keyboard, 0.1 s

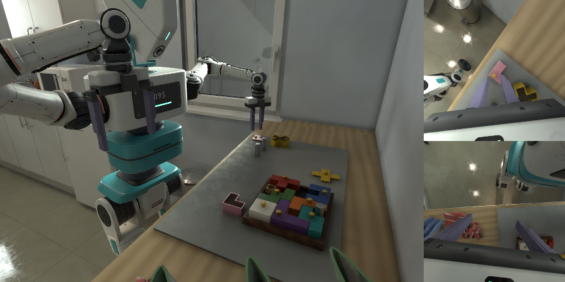R -212 233 598, 0 100 0, 64 0 77, 128. L 234 456 1285, 0 100 -1, 96 0 29, 36. Base. Camera 537, 0 38 92, 100 1 0

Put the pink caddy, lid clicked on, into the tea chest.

L> f3
